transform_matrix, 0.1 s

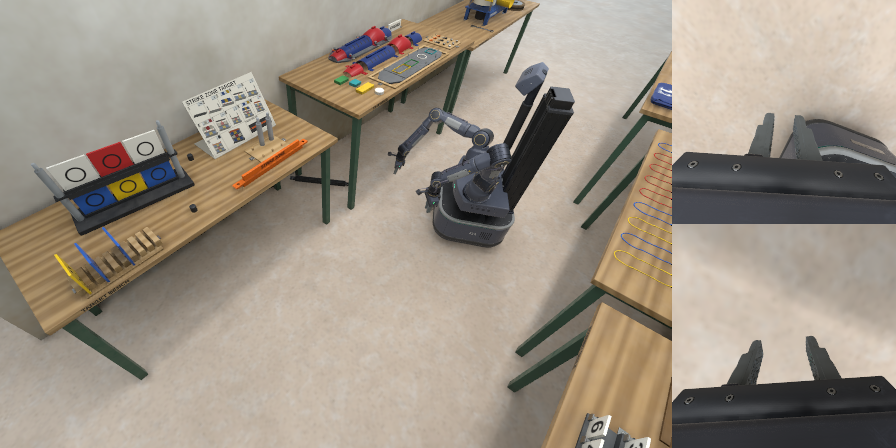R 562 -288 139, 14 -13 -98, 1 -99 13, 50. L 342 361 434, 1 0 -100, 29 -96 0, 22. Base. Camera 572 1751 1825, 14 -63 -76, -97 -23 2
right matrix: 0.990 0.013 0.138 0.562 0.031 -0.992 -0.126 -0.288 0.136 0.129 -0.982 0.139; gripper: 0.050
left matrix: 0.956 0.293 0.005 0.342 0.293 -0.956 0.004 0.361 0.006 -0.002 -1.000 0.434; gripper: 0.022
base: 0.000 0.000 0.000

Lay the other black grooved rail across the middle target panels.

right matrix: 0.973 0.042 0.226 0.590 0.055 -0.997 -0.053 -0.219 0.224 0.064 -0.973 0.128
left matrix: 0.956 0.293 0.005 0.342 0.293 -0.956 0.005 0.361 0.006 -0.003 -1.000 0.434
